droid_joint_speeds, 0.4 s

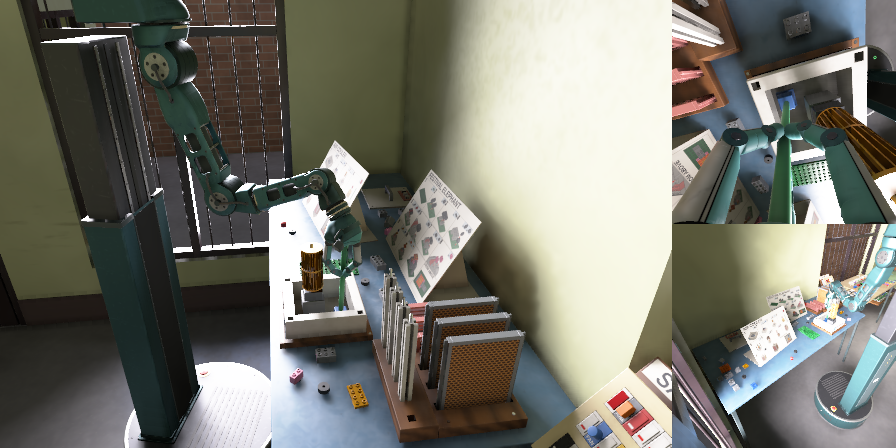R joints 4 12 98 -18 -74 -156, 496 -70 925, 0 -3 -100, -87 50 -1, 7, tips 0 -8 151, 8 5 150, -15 9 153. Torso joints 789. Base. Camera 613 -1076 1565, -12 89 -44, 99 13 -1

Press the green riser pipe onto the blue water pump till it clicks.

[0.00, 0.00, 0.10, 0.01, -0.09, -0.03, 1.00, 0.000, 0.000, 0.000, 0.000, 0.000, 0.000, 0.000, 0.000, 0.000, 0.000, 0.000, 0.000, 0.000]
